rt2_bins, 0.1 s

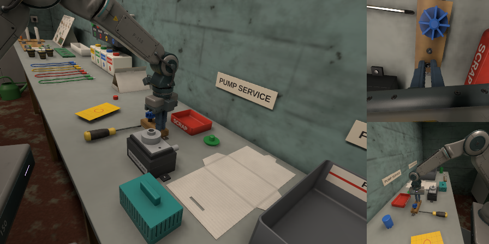R 588 147 36, 0 0 -100, 88 48 0, 9. Base. Camera 403 -480 400, 35 82 -46, 93 -35 10

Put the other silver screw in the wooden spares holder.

0 128 128 128 128 128 128 198 128 128 128
